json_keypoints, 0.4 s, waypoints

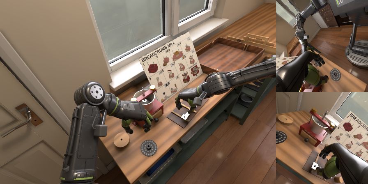R 497 -209 103, -2 7 -100, 100 9 -1, 36, tips 15 21 124, 24 72 125, 6 73 125, -10 40 66, -21 39 59. L 498 62 226, 1 0 -100, 46 89 0, 39, tips 14 -20 125, 24 -73 126, 6 -74 125, -10 -40 66, -21 -39 59. Base. Camera 236 195 682, 62 -38 -69, -62 -77 -13
{"right": {"points": [499.5, -216.9, 223.0, 469.4, -211.3, 103.7, 525.2, -206.5, 102.9], "thumb": [15.2, 21.3, 124.0], "index": [23.8, 72.0, 125.3], "middle": [6.2, 72.5, 125.1], "ring": [-9.8, 40.0, 66.1], "little": [-21.0, 39.2, 59.3]}, "left": {"points": [496.6, 62.7, 346.0, 511.0, 88.3, 226.0, 484.3, 36.2, 225.9], "thumb": [14.4, -20.0, 124.8], "index": [24.1, -73.4, 125.7], "middle": [6.1, -73.7, 125.3], "ring": [-9.7, -40.0, 65.8], "little": [-21.3, -38.9, 59.2]}, "base": [0.0, 0.0, 0.000]}

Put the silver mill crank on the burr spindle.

{"right": {"points": [499.3, -213.2, 177.2, 470.0, -217.3, 57.6, 525.7, -211.8, 56.9], "thumb": [15.3, 21.8, 124.2], "index": [23.7, 71.1, 124.8], "middle": [6.2, 72.2, 125.2], "ring": [-9.8, 40.0, 66.3], "little": [-21.2, 39.0, 59.5]}, "left": {"points": [496.7, 62.9, 345.8, 511.3, 88.6, 225.9, 484.4, 36.2, 225.8], "thumb": [14.6, -20.1, 124.8], "index": [24.2, -73.9, 125.5], "middle": [6.3, -74.2, 125.3], "ring": [-9.8, -40.3, 65.8], "little": [-21.3, -39.0, 58.5]}, "base": [0.1, -0.1, 0.000]}
